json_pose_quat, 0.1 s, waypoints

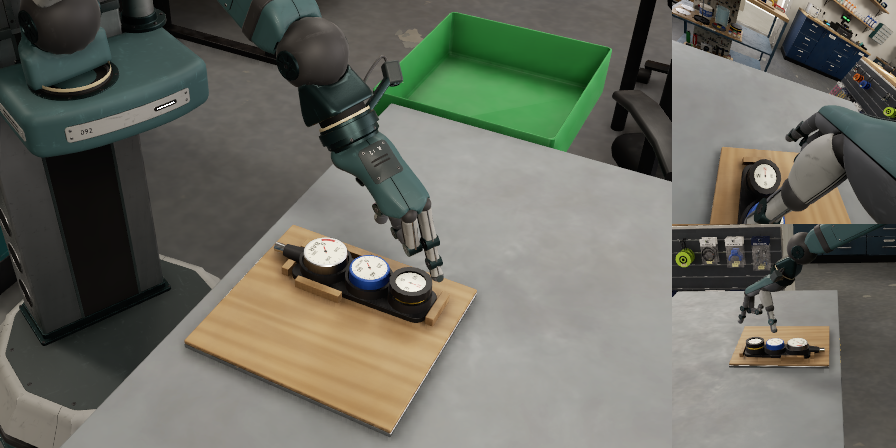R 715 132 100, 2 21 -98, 99 -12 0, 69, tips 15 -12 123, 15 102 125, 6 43 74. Camera 1266 -374 726, -63 46 -63, 59 81 0
{"arm": {"position": [0.715, 0.132, 0.100], "rotation": [0.071, -0.743, -0.661, -0.080], "gripper": 0.069, "thumb": [0.015, -0.012, 0.123], "index": [0.015, 0.102, 0.125], "middle": [0.006, 0.043, 0.074]}}

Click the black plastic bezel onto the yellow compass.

{"arm": {"position": [0.704, 0.130, 0.120], "rotation": [0.045, -0.707, -0.705, -0.045], "gripper": 0.070, "index": [0.015, 0.105, 0.124]}}
